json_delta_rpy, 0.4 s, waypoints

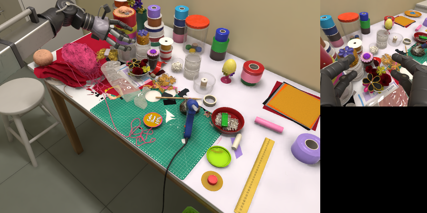R 726 -558 183, 8 -86 -50, -99 -10 2, 70, tips 18 -43 147, 18 43 147, -18 43 146, -18 -43 147. Camera -143 -591 729, 67 -8 -74, -9 -100 2

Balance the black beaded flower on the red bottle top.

{"arm": {"position": {"x": 0.0, "y": -0.2, "z": -87.2}, "rotation": {"roll": -0.8, "pitch": 0.0, "yaw": 0.0}, "thumb": {"thumb_x": 0.0, "thumb_y": -0.2, "thumb_z": 0.0}, "middle": {"middle_x": 0.0, "middle_y": -0.1, "middle_z": 0.0}, "ring": {"ring_x": 0.0, "ring_y": -1.0, "ring_z": 0.0}}}
